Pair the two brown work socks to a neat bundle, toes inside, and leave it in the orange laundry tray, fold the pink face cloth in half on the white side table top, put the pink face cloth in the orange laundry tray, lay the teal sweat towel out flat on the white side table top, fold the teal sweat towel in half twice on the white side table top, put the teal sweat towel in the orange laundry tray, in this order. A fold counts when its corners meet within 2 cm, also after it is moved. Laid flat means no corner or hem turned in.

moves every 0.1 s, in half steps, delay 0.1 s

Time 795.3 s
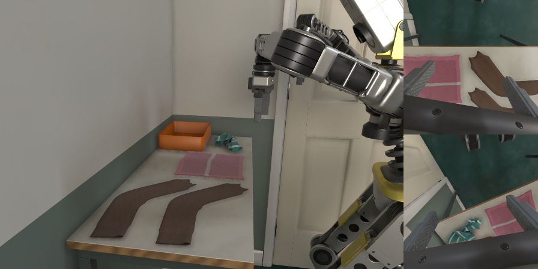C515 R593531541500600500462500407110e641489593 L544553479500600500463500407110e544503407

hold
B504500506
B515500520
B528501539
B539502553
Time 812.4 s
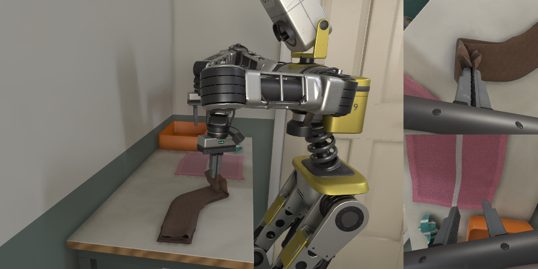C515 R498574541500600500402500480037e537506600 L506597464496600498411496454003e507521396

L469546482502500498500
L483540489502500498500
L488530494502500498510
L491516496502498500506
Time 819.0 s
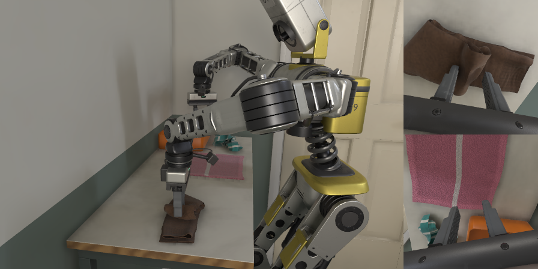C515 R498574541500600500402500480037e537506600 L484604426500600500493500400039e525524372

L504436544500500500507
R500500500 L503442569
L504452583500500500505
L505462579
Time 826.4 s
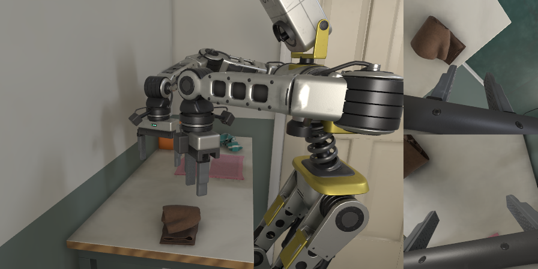C515 R467582458500600500410500543110e502512518 L495574395500600500544500410045e556520355

R502500498 B501500548
L502500498 B500500560
R502500498 B500500567
B500500568
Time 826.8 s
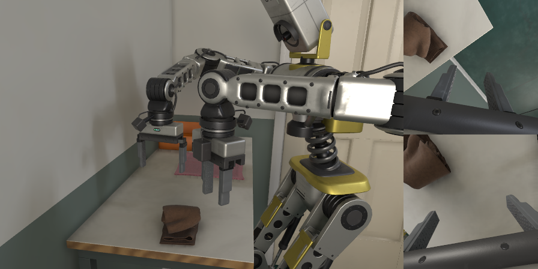C515 R471582442500600500405500530110e498512507 L507574383500600500556500417045e572520352

L500500500 B500500564
B500500555
B500500543
B500500526
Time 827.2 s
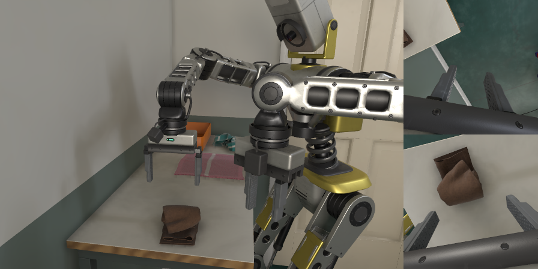C515 R481582421500600500401500512110e496512490 L528574370500600500570500429045e598520352

R498500502 L498500500 B500500510
R497500503 L497500503
hold
hold
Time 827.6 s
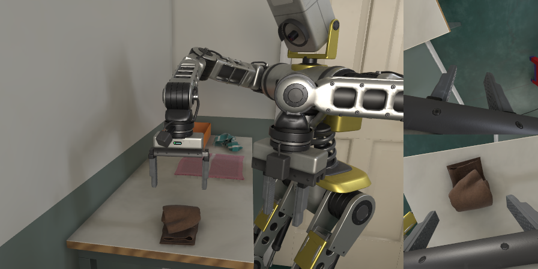C515 R484582416500600500400500507110e495512486 L533574368500600500574500432045e603520353

hold
R501522496500508500500
R500546492500516500500
R502568489500520500500
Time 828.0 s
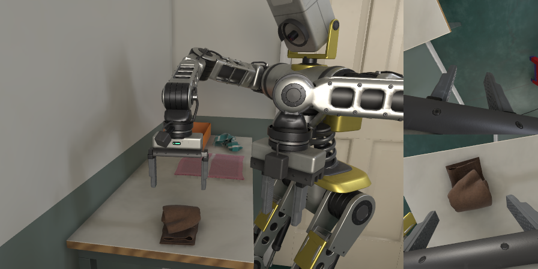C515 R484583416500600500400500508110e495513486 L532574368500600500573500432045e603520353

R502576489500522500500
R503578493500516500500
R501570496500508500500
R500560498
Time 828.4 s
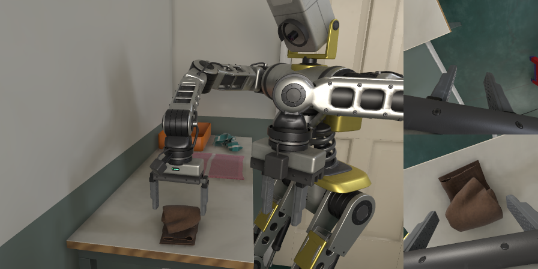C515 R484599414500600500403500523110e497523482 L532574368500600500574500432045e603520353

R500548500
R500534500
R500522500e500522502
Re497518505
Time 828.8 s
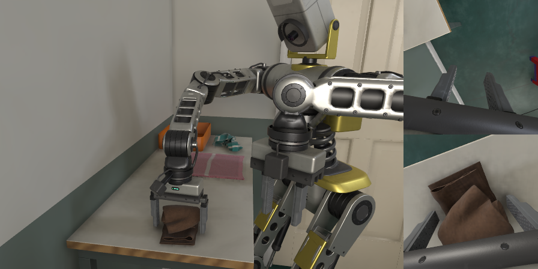C515 R484610414500600500403500524110e498530480 L532574368500600500573500432045e603520353

R500504500
R500502500
R500502500500500500487
hold
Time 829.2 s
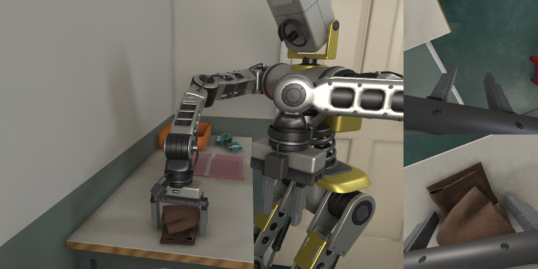C515 R484611414500600500403500524110e498532480 L533574368500600500573500432045e603520353

hold
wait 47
R500502500500500500490
R500502500500500500490
R500502500500500500490
